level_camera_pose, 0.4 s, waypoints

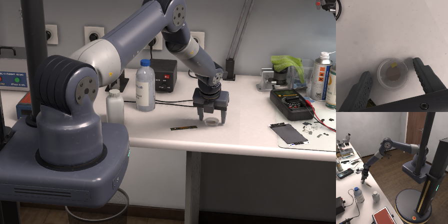R 157 839 1692, 12 91 41, 96 0 -28, 65. Camera 862, 0 44 90, 100 -1 0
R539710673512591541596500472065

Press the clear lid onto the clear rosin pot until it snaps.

R539706672512591541596500472076
